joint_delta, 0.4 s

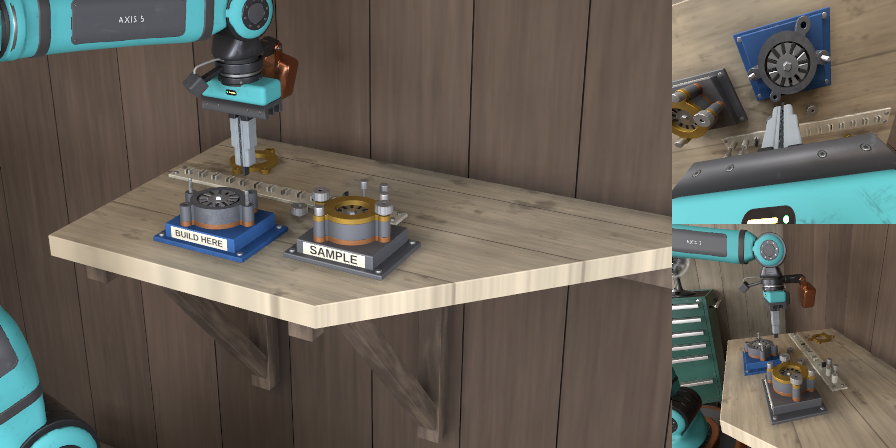R joints 22 -20 117 0 82 -17, 427 -149 113, 1 0 -100, 10 100 0, 3. Camera -925 -918 712, 83 38 -42, 41 -91 -2

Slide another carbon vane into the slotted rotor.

R488471537502496512497
